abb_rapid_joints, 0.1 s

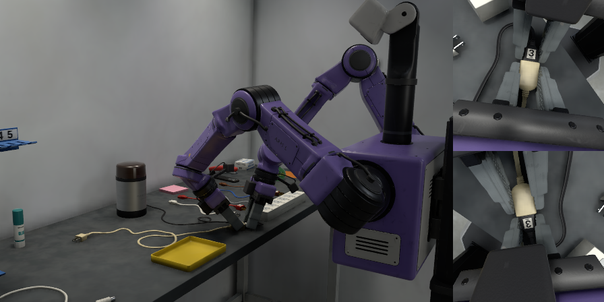R joints 154 1 25 121 -6 -23 -10, 449 -59 819, 21 23 -95, 74 -68 0, 23. L joints 128 -12 16 76 58 -85 75, 477 -28 822, -43 -47 -77, -73 68 0, 27. Torso joints 601. Camera -202 1110 1262, 52 -83 -18, -85 -53 1
T_ROB_R: MoveAbsJ [154.0,1.1,25.5,120.6,-5.8,-23.0,-10.2], vmax, fine, tool0;
T_ROB_R: g_MoveTo 22.7;
T_ROB_L: MoveAbsJ [128.2,-12.1,15.8,76.2,57.6,-85.1,75.4], vmax, fine, tool0;
T_ROB_L: g_MoveTo 27.2;
Set_torso [601.1];

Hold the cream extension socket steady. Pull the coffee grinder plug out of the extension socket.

T_ROB_R: MoveAbsJ [155.3,2.1,24.8,123.0,-6.3,-22.3,-10.7], vmax, fine, tool0;
T_ROB_R: g_MoveTo 0.0;
T_ROB_L: MoveAbsJ [128.2,-12.1,15.8,76.2,57.5,-85.1,75.4], vmax, fine, tool0;
T_ROB_L: g_MoveTo 17.2;
